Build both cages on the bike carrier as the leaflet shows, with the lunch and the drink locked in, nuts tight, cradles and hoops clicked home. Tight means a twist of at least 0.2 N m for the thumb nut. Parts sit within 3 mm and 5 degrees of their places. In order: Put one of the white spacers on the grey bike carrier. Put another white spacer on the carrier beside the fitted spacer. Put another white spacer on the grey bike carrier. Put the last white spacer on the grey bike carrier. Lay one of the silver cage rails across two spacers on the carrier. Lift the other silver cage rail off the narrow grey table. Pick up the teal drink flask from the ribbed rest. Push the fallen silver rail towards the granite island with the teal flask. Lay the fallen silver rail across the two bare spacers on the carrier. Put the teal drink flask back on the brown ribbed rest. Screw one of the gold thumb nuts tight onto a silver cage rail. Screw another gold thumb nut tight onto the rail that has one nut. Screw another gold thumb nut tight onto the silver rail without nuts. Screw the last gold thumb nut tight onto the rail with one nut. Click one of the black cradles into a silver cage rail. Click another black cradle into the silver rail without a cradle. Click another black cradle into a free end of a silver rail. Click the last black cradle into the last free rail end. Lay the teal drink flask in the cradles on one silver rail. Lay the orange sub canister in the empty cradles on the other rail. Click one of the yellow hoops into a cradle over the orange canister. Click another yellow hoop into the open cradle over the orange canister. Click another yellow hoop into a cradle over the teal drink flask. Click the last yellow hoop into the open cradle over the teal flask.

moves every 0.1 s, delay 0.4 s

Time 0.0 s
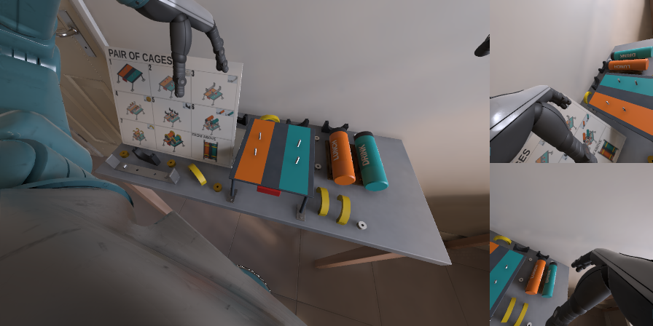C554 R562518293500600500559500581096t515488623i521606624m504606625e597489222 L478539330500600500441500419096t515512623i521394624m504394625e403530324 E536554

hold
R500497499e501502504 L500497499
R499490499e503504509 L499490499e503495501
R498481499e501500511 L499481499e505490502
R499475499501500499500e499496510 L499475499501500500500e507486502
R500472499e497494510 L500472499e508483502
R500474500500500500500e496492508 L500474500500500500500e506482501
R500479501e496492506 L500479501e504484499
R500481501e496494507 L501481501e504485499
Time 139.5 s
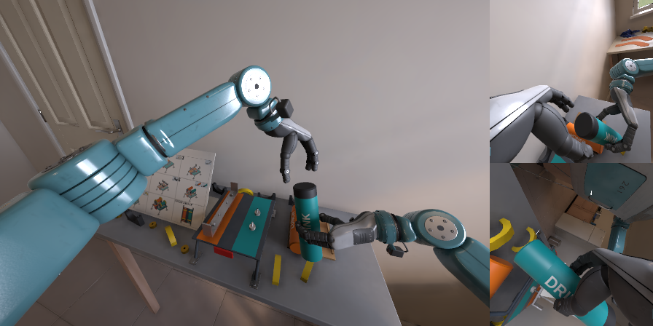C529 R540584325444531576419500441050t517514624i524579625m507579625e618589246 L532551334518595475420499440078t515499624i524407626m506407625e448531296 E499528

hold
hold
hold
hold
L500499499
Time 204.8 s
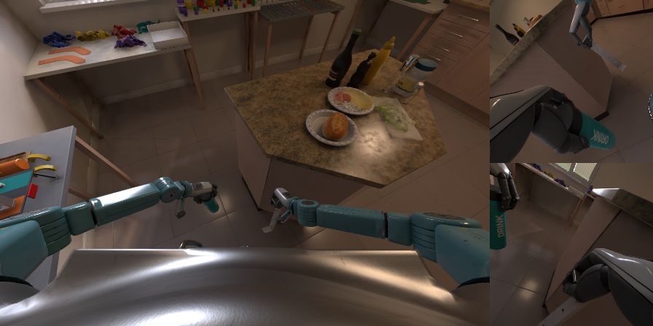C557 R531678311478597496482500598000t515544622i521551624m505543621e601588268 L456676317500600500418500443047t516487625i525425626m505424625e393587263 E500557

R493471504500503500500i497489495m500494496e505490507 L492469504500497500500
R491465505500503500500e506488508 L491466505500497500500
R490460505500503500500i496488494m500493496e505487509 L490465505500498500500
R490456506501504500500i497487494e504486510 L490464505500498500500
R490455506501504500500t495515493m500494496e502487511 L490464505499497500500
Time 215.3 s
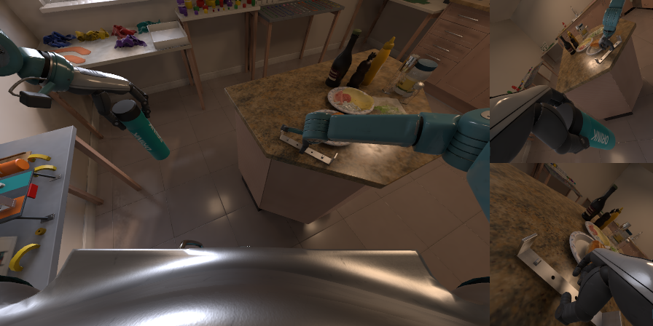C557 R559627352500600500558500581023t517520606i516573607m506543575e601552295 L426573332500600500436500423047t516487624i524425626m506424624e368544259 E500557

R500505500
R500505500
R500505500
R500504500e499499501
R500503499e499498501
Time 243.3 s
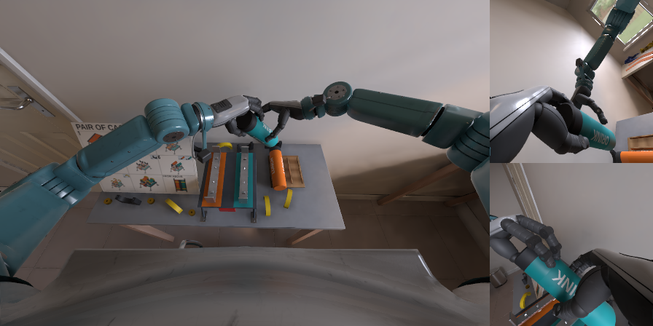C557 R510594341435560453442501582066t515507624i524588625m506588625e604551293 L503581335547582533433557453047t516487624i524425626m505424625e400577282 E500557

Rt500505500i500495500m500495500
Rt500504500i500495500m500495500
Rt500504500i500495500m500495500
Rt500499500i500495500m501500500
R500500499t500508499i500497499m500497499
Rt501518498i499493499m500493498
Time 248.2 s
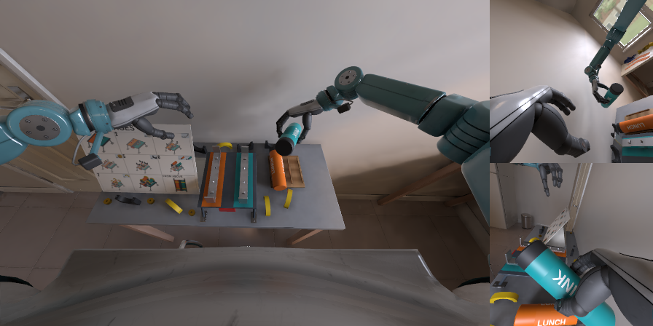C557 R540609348486593465408500538050t516514624i523579625m507579625e600550295 L456573326547582533433557453060t515491624i523416626m506416625e366546250 E500557

R518516499512487498500
R516521499512488499500
R514526499511489499500
R511530499508492499500
R507531500505495500500
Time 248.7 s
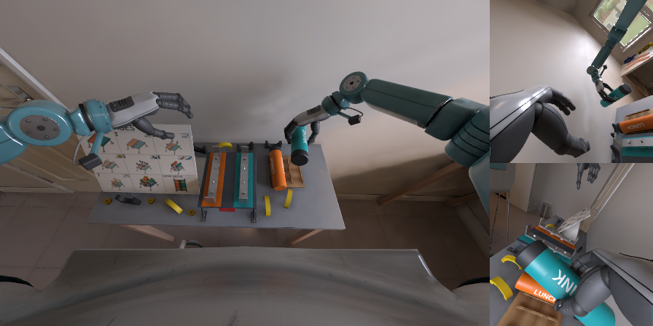C557 R550616348498599485401500514050t516514624i523579625m507579625e604551293 L456573326547582533433557453060t515491624i523416626m506416625e366546250 E500557

R503532500t501525495
R500532500
R500529499e488512503
R500523500
R500512500
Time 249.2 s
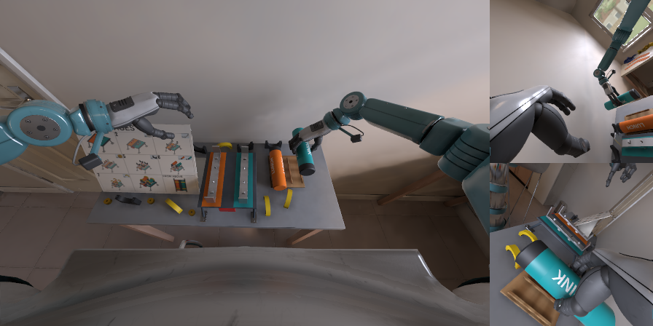C557 R556632349500600500400500498050t516514624i524579625m507579625e602560291 L456573326547582533433557453060t515491624i523416626m506416625e366546250 E500557

hold
hold
hold
Rt500525495
hold
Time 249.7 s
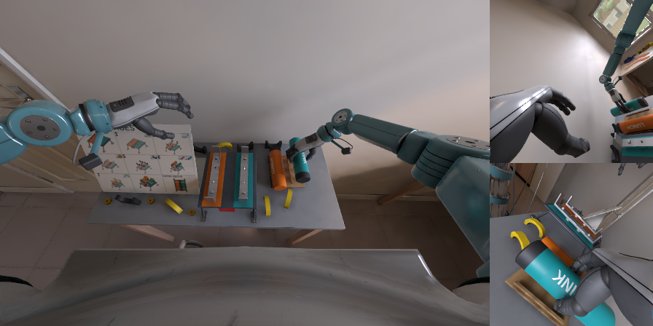C557 R556644349500600500400500498050t516514624i524579625m507579625e597565292 L456573326547582533433557453060t515491624i523416626m506416625e366546250 E500557

hold
R500497500
hold
hold
hold
R500505500
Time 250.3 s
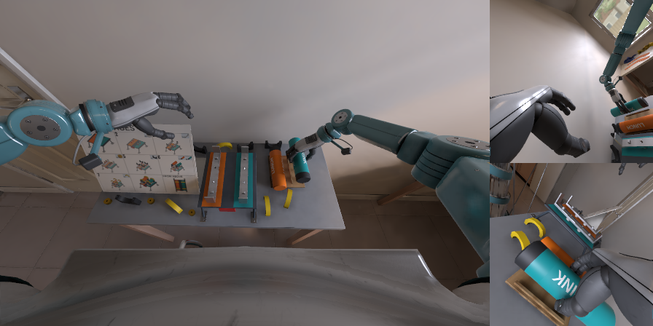C557 R556644349500600500400500498050t515514624i524579625m507579625e598564292 L456573326547582533433557453060t515491624i523416626m506416625e366546250 E500557

R500512500501500500500
R499514499
R500513500
R500513500
R499513500
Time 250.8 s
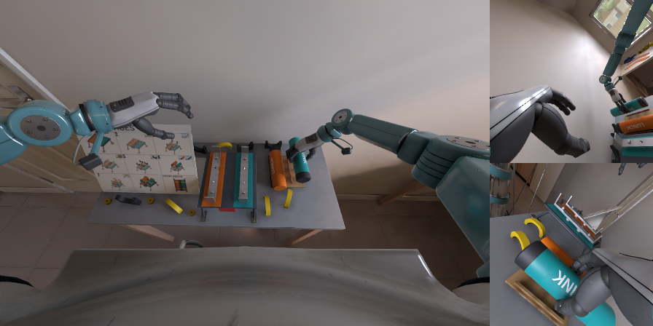C557 R556646349500600500400500498050t515514624i524579625m507579625e596566292 L456573327547582533433557453060t515491624i523416626m506416625e366546250 E500557

R500511500
R500508500
R500506500
R500504500
R500502500
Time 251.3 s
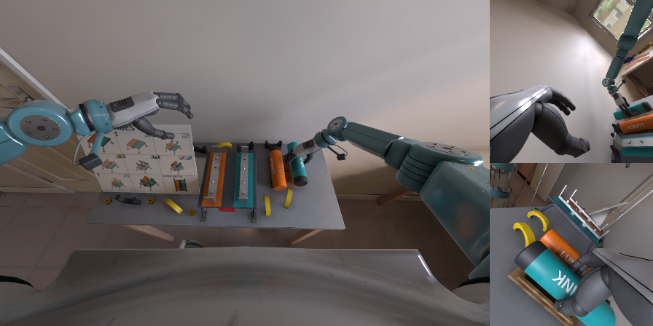C557 R556653348500600501400500498050t515514624i524579625m507579625e591571292 L456573326547582533433557453060t515491624i523416626m506416625e366546250 E500557

hold
hold
hold
hold
R500500500
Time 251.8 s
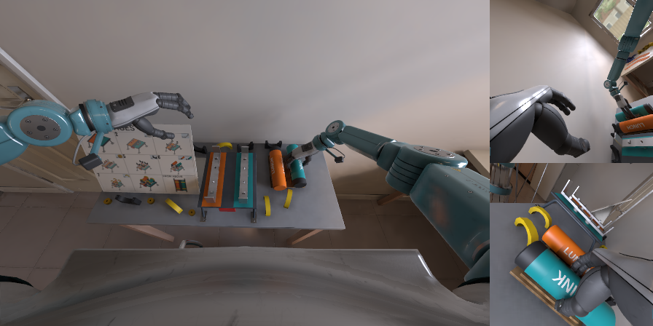C557 R556656349500600501400500498050t515514624i524579625m507579625e589572292 L456573327547582533433557453060t515491624i523416626m506416625e366546250 E500557

hold
R500501500
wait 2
Rt501519497i500491499m499491498
Rt500506500i500497500m500497500
Rt500499500i500501500m500501500
Rt500499500i500501500m500501500
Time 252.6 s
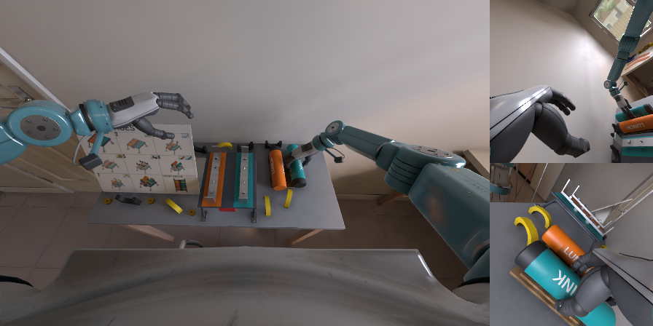C557 R556656349500600501400500498053t515513624i524580625m507580625e589572293 L456573327547582533433557453060t515491624i523416626m506416625e366546250 E500557

Rt500499500i500502500m500502500
Rt500498500i500502500m500502500
Rt500494500i500506500m500506500
hold
Rt500497500i500503500m500503500
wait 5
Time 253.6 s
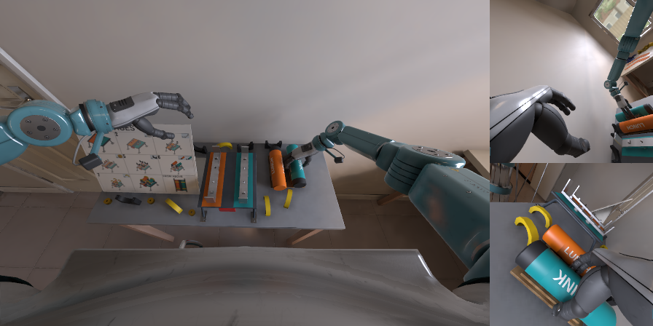C557 R556657349500600501400500498064t515507624i524586625m507586625e589572293 L456573327547582533433557453060t515491624i523416626m506416625e366546250 E500557

R500501500
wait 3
Lt500501500i500499500m500501500
Lt500505501i498493501m499511497
Lt500513500i495486500m498532479
Lt500518499i494483499m499538461
Lt501517498i494486497m501528456
Lm502511469
Lt500505499
Lt500501500i499498500m500501495
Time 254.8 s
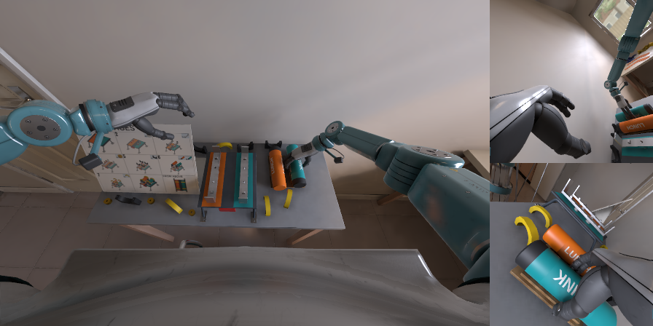C557 R556657349500600501400500498064t515507624i524586625m507586625e589573293 L456573327547582533433557453062t515498625i521406626m504437614e366546250 E500557

hold
Lm500500499
hold
hold
R500488500 L499494498499505501500t500495502i500511502
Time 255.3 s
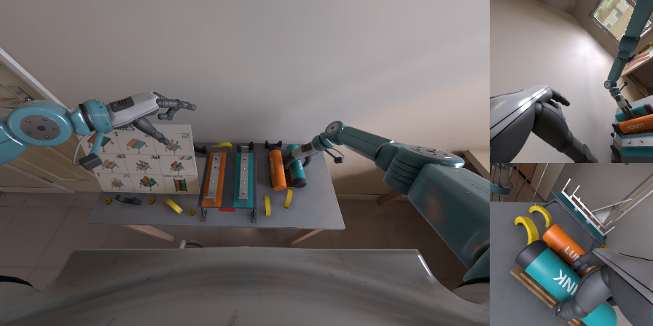C557 R556657349500600501400500498064t515507624i524586625m507586625e589573293 L456573327547582533433557453072t515513623i516394623m506457575e366546250 E500557

R500475500 L497488496498511503500t500489502i500516502
R500462500e528475497 L496488493498515504500t500489501i500516501
R499454500e527471498 L495492490497517505500t500488500i500512500
R498449501e523470498 L494495489497517506500i500511500
R496449502499500500500 L493498489498517507500i500512500
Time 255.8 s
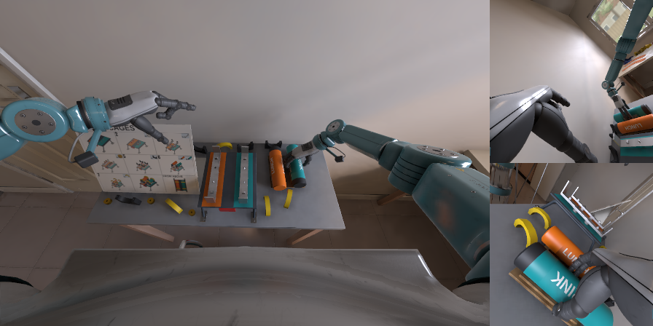C557 R556652349500600501400500498064t515507624i524586625m507586625e593570292 L455571326547583528428555457064t516509624i515404626m506456574e366546251 E500557

R496449502 L493503489498516507500t499497498i499511500
R497451502 L492506489498516508500t499492500i499505500
R498461501499500500500 L492509488498516509500t500488500i500503500
R498473501 L492512488499516509500t500488500
R498486501 L493516488500516509500t500496500
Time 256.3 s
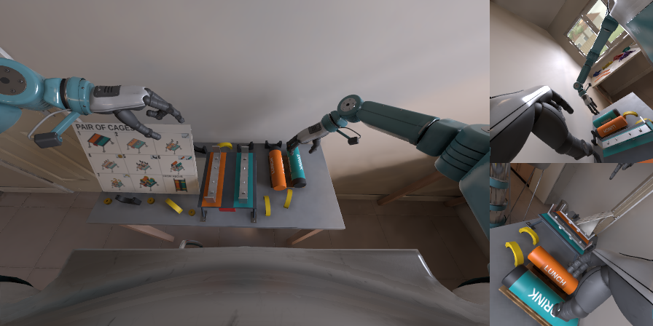C557 R555625349500600501400500498064t515507624i524586625m507586625e605555291 L452569319544589511413545480041t516496624i515423626m506456574e368548255 E500557

L493519489500516509500t500494499i501510498m500500499
R500500500 L494522489500516508500t500499500i500501500m499500500e505503510
L495525488501516508500t500497500i500503500m499500500
L495529488502516508500i499495501m500500501
L496532488502516508500t500498500
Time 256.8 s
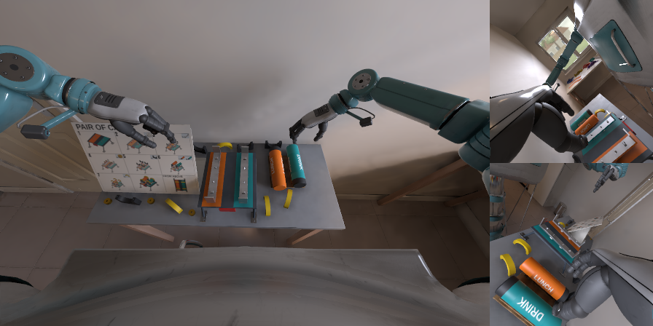C557 R554613350501600500400501499064t515507624i524586625m507586625e607549291 L447577312530595498405530507028t515484624i515427625m506456574e371551261 E500557

L498535488502516507500
L499538488502516506500
L499541489503517506500
L500543489503517505500
L501545489503517505500
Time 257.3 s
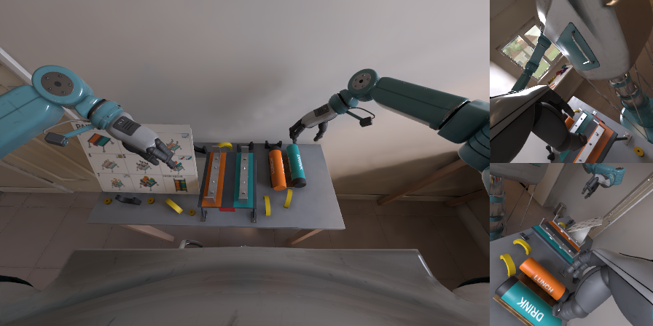C557 R554613350500600500400500498064t515507624i524586625m507586625e607549291 L445593306515599494408516536025t515481624i515426626m506456575e374555265 E500557

L501546490503517504500
L502547491503517503500e513517508
L502548493503517503500e515517509
L502548494502518502500
L502548494502518502500
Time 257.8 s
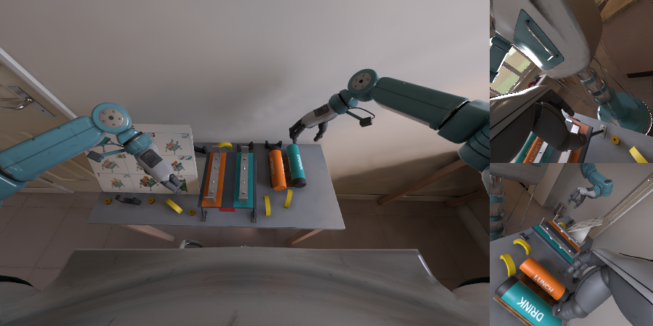C557 R554613350500600500400500498064t515507624i524586625m507586625e607549291 L444617300505600496423506564025t515481624i515426626m506456575e379565268 E500557

L502548495502518501500
L502546496502517501500
L501538498501514501500
L500527499501510501500
L500514500501506500500
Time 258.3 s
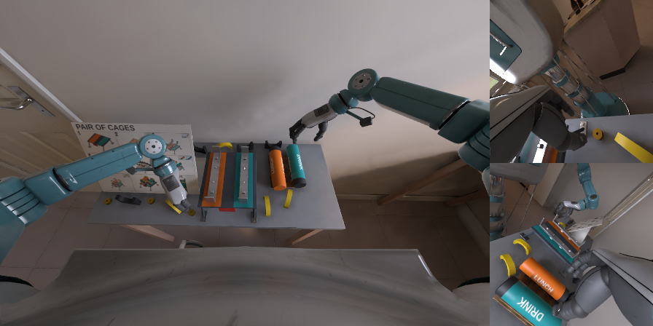C557 R554613350501600500400501498064t515507624i524586625m507586625e607549291 L445643297501600499448501586025t515481624i515426626m506456575e389575272 E500557

hold
L500500500
hold
L500501500
L500509500
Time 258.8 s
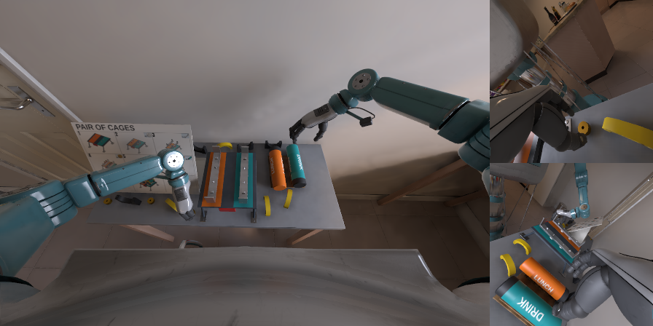C557 R554613350500600500400500498064t515507624i524586625m507586625e607549291 L446655296500600500463500593025t515481624i515426626m506456575e395580274 E500557

L500517500t500497500i500503500
L500517500i500504499m500500499
L500512499t500493499i501508499m500500497
L500506499t500499500i500502500m500500499
L500502500t500496499i500505499
Lt500502500i500497500m500500502
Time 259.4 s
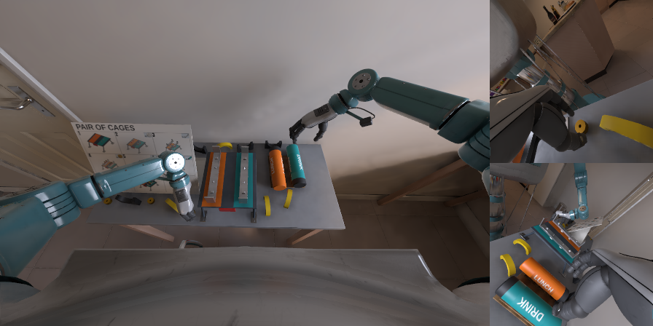C557 R554613350500600500400500498064t515507624i524586625m507586625e607549291 L445660296500600500463500593023t515480624i515427626m506456575e397583274 E500557

Lt500499500i500502500m500500501
Lt500498501i500502501
Li500503501
Lt500496500i500504500
Lt500495500i500506500
Lt500495500i500506500
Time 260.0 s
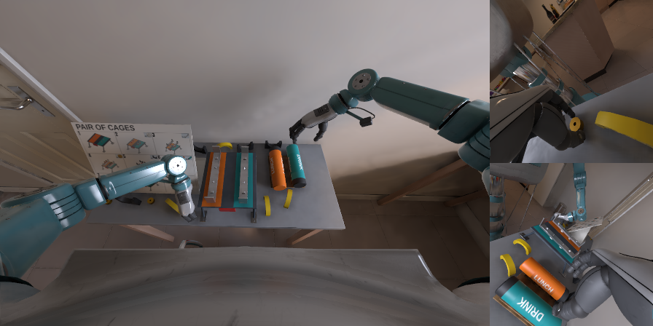C557 R554613350500600500400500498064t515507624i524586625m507586625e607549291 L445662296500600500463500593017t515476624i515431625m506457574e398583274 E500557

Lt500499500i500502500
Lt500495499i501506498m500500499
Lt500491497i501510496m500500497
Lt501488496i502512496
Lm500500497
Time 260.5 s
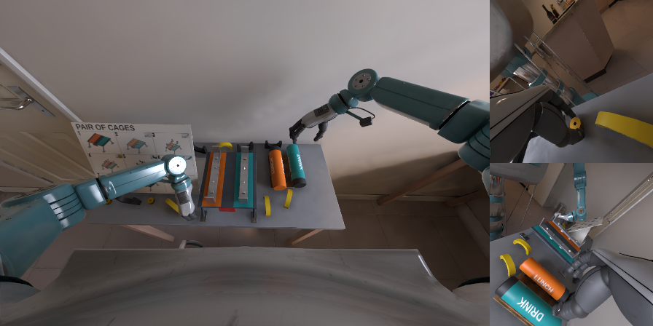C557 R554613350500600500400500498064t515507624i524586625m507586625e607549291 L445662296500600500463500593012t515472625i515435626m506457574e398583274 E500557

Lt502487497i502511497m500500497
Li501511497m500500497
Lm500500497
hold
L500498500m500500497
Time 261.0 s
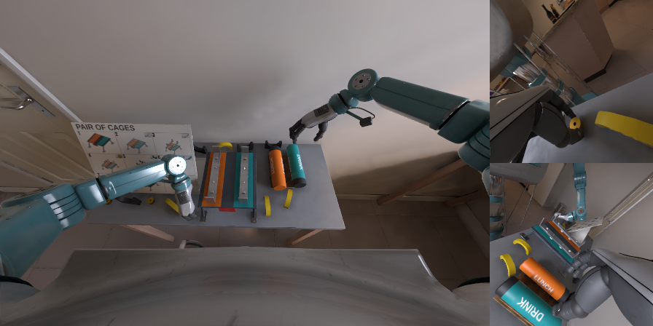C557 R554613350500600500400500498064t515507624i524586625m507586625e607549291 L445662296500600500463500593010t515472624i516437625m506456571e398583274 E500557

L501487500
L501474500
L502460498500498500500m500500497e484483502
L504451496500497500500
L508447495499496500500
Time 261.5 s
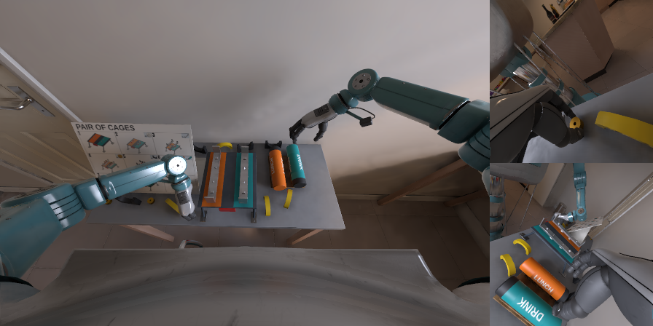C557 R554613350500600500400500498064t515507624i524586625m507586625e607549291 L445661296500600500463500593010t515471624i515436625m507456567e397582274 E500557

L514448495499494500500m500499499
L524453496499490500500
L532459499500486500500
L540470505500483500500
L546480512499482499500
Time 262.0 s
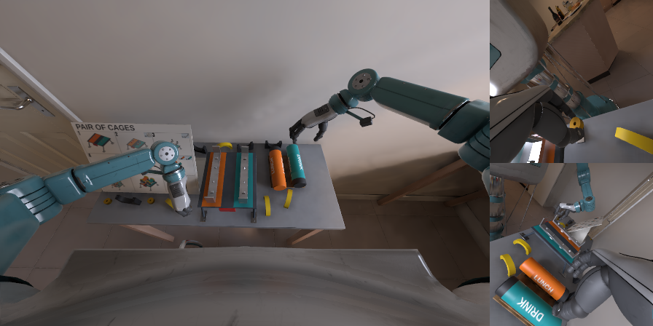C557 R554613350500600500400500498064t515507624i524586625m507586625e607549291 L448638294500600500458499591010t515471624i515436625m507456563e389573275 E500557

L549491518499482499500
L548499523500482500500
L546506527500482500500e532506518
L544512530501483499500
L540518531501484499500
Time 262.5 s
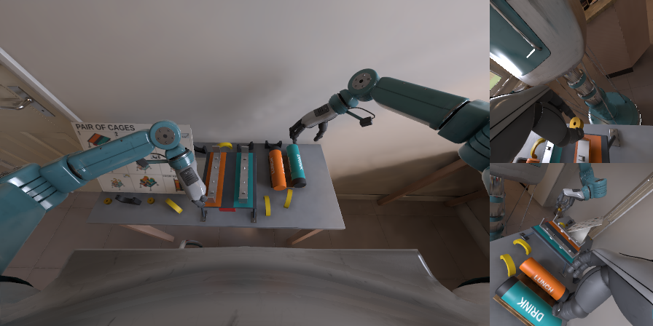C557 R554613350501600500400501498064t515507624i524586625m507586625e607549291 L468621297500600500435500576010t515471624i515436625m507455563e397574282 E500557

L536522530501484500500
L526522524501485500500
L516519516501488500500
L507512508
L502505502501498500500
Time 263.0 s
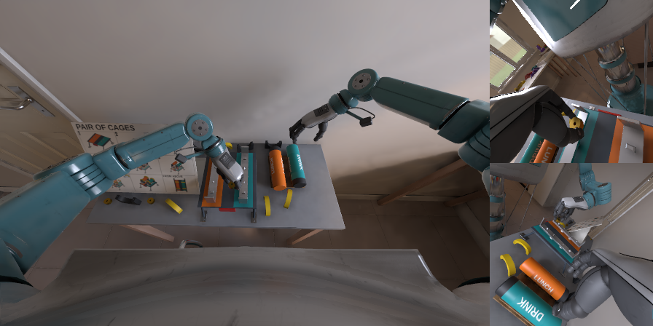C557 R554613350501600500400501498064t515507624i524586625m507586625e607549291 L492626312500600500415500552010t515471624i515436625m507455563e415579290 E500557

hold
hold
L499500500
L499502500
L499504500
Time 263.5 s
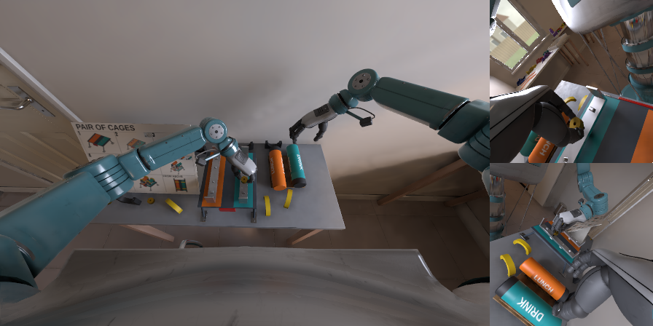C557 R554613350500600500400500498064t515507624i524586625m507586625e607549291 L498633318500600500408499540010t515471624i515436625m507455563e419581290 E500557

L499504500
L500504500
L500503500
L500503500
L500504500
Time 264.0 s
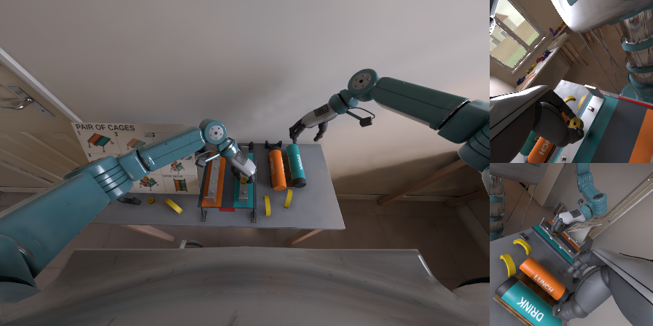C557 R554613350500600500400500498064t515507624i524586625m507586625e607549291 L498634318500600500408499539010t515471624i515436625m507455563e419581290 E500557

L500504500
L500503500
hold
L500500500
hold
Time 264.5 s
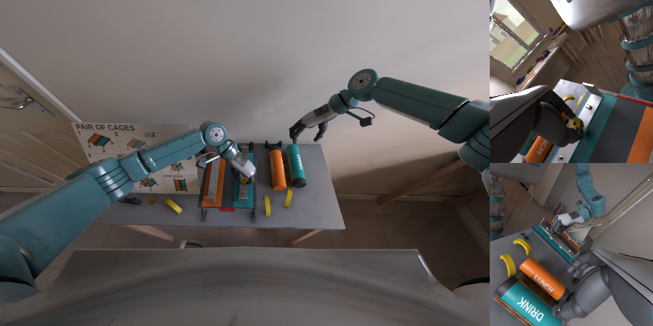C557 R554613350500600500400500498064t515507624i524586625m507586625e607549291 L498636318500600501408499540010t515471624i515436625m507455563e420582289 E500557

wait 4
Lt502490498i502509498
L500502500t501496499i501504499
L499502500t500501500i500499500
L498501500499500500500t500501500
L496501501t500502500i500498500
L494501502t500503500i500498500
L491501499
L489501495
L485501494
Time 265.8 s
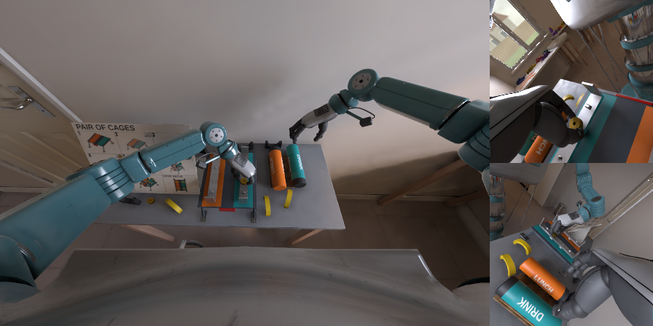C557 R554613350500600500400500498064t515507624i524586625m507586625e606549291 L497636318500600500408500540013t515472624i515434626m507455563e419582289 E500557

L487501494i501505499
L510501488i501506499
L533500484i500505499
L527499494i500501500m500501505
L506499510i500499500m500500506
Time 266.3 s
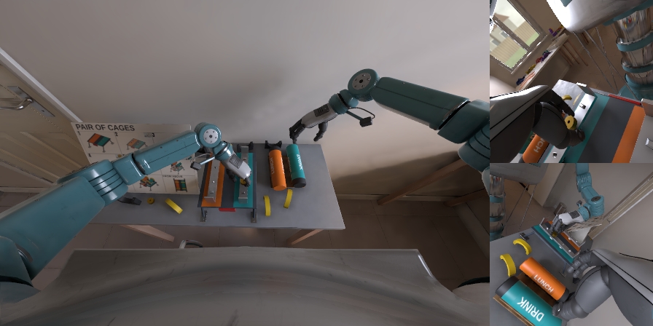C557 R554613350500600500400500498064t515507624i524586625m507586625e606549291 L492636316500600500408500540018t515475624i515428626m507455563e414582287 E500557

L498500518i500498500m500500506
L503500519m500500504
L513500515501500499500t493500500
L516499511t492497499
L493499514t493492498
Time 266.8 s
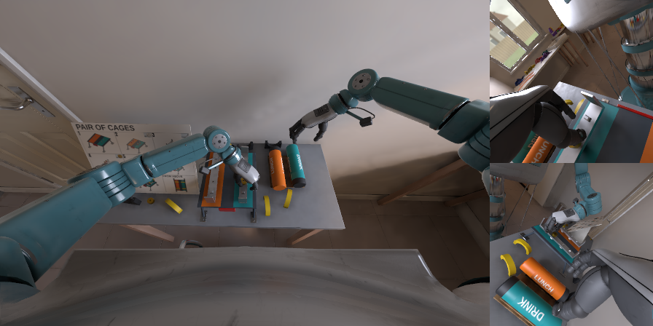C557 R554613350500600500400500498064t515507624i524586625m507586625e607549291 L500636315499600499408500539015t520475624i515433625m507456568e421583289 E500557

L469499517t497491498
L474500505t501497500m500500502
L494500489
L501501481t503501501
L495501481m499500502
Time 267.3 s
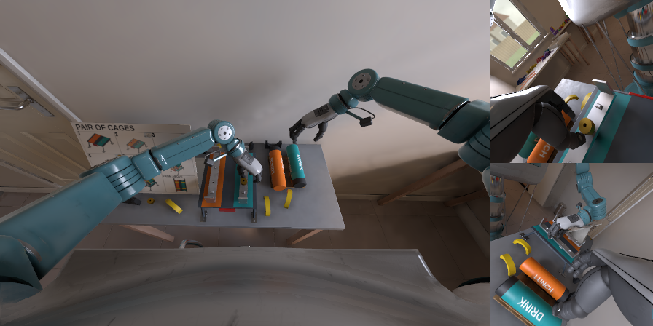C557 R554613350500600500400500498064t515507624i524586625m507586625e606549291 L499636323500600500408500539017t512476624i515431625m507456570e422581291 E500557

L486501486i501505500
L485501490i501507500
L508501487i501508499
L533500484i501507499e518503504
L527500494i500500499
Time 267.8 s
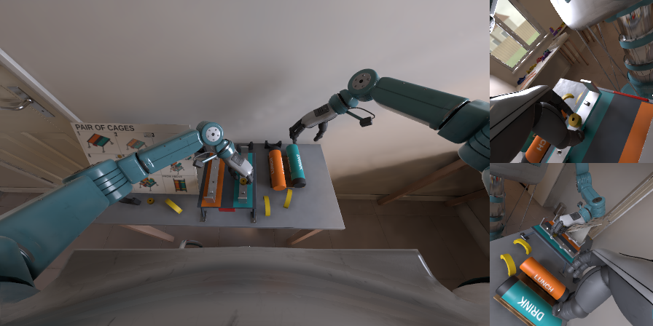C557 R554613350500600500400500498064t515507624i524586625m507586625e606549291 L494636318500600500408500539018t515475624i514427626m506456573e416583287 E500557

L505500510i499498500
L498500518
L504500519t495501500
L514499514t493500499
L516499510t492496499i500499500
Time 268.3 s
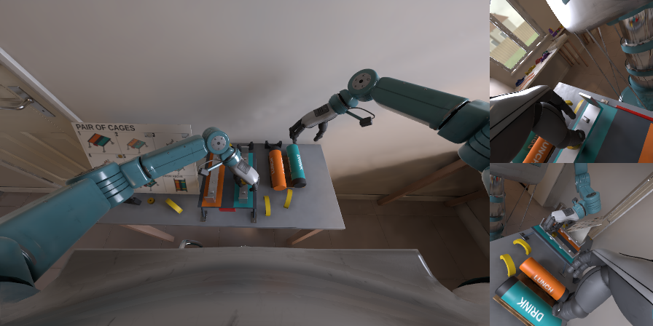C557 R554613350500600500400500498064t515507624i524586625m507586625e606549291 L500637313500600500408500539014t518475625i516434625m506456573e420583288 E500557

L493499514t494492498
L468500517t498491499
L473500506t501497500
L494501489t503500500
L501501481t503501501
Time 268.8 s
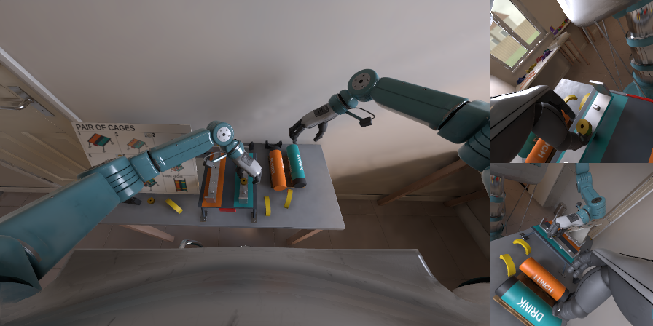C557 R554613350500600500400500498064t515507624i524586625m507586625e606549291 L503636320500600500408500540020t513479625i515432625m506456574e425582291 E500557

L495501479i501503500
L486500486i502505500
L485501490i501507500
L509501487i501508499
L533500483i500506499m500500501
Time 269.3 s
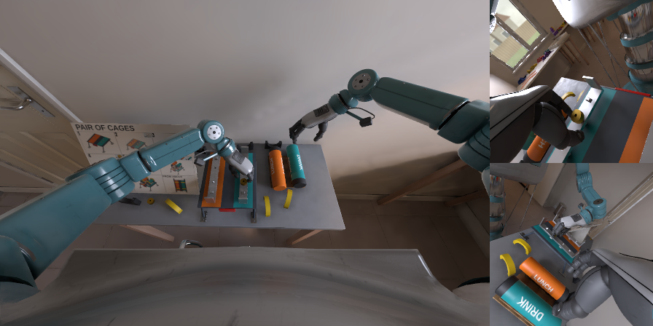C557 R554613350500600500400500498064t515507624i524586625m507586625e606549291 L495636319500600500408500539018t515475624i514427626m506456574e417582288 E500557

L527500494i500501500
L506500510i499498500
L498500518
L503500519t495501500
L513500515t492501499i500499500
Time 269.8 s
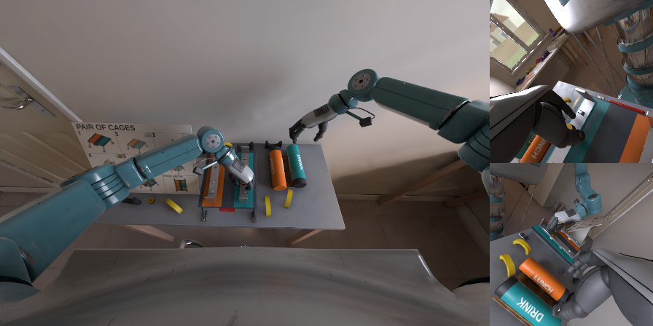C557 R554613350500600500400500498064t515507624i524586625m507586625e606549291 L500636312500600500408500540015t515475625i516434625m506456574e420584287 E500557

L516499511t491497498
L494499514t493492498
L471499518t492486498e483492502
L475500507t497491499
L494500490t502498500
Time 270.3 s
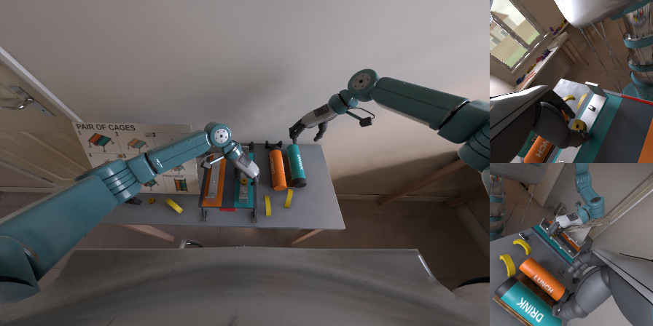C557 R554613350501600500400501498064t515507624i524586625m507586625e607549291 L502637319499600500408500539025t518484625i515432625m506456575e426583290 E500557

L501501481t503501501
L495501480t503502501i501502500
L485500486
L485501490i501506499
L508501487i501507499
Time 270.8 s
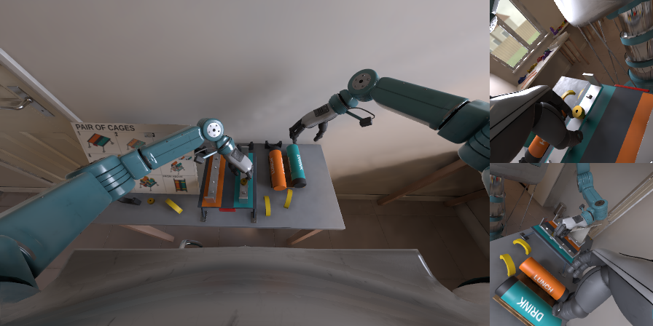C557 R554613350500600500400500498064t515507624i524586625m507586625e606549291 L496636321501600501408500539016t513474624i514429626m506456575e419582289 E500557

L532501484i500506499
L526500494
L506500510i500499500
L499500518i500498500
L503500519t495501499
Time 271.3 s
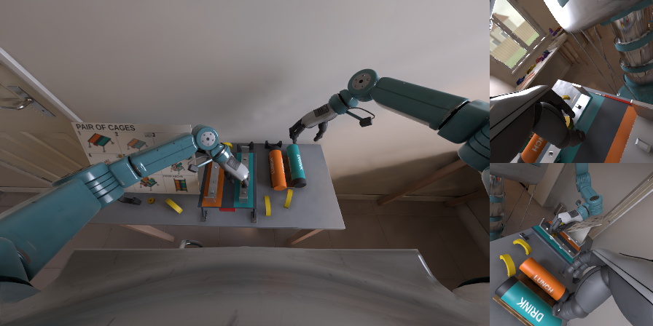C557 R554613350501600500400501498064t515507624i524586625m507586625e607549291 L496637313500600500408500539016t515475625i516433625m506456574e418584287 E500557

L513500515t492500499
L518499510t491496499
L504499508t493491498
L489498510t491485498
L489499508t492484497
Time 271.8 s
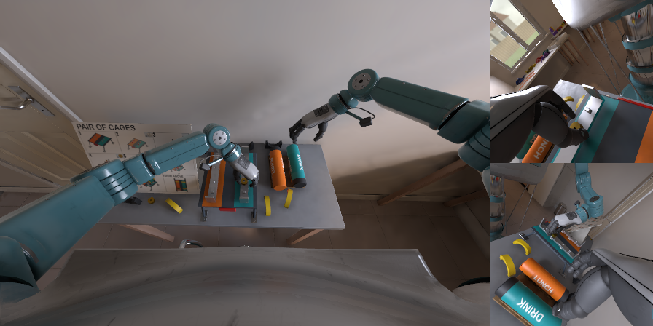C557 R554613350501600500400501498064t515507624i524586625m507586625e607549291 L501637318500600500408500539021t520480625i516432625m506456575e424583290 E500557

L495500504t498492499
Lt503500500
Lt504503501
L498500501t503504501
L489501506
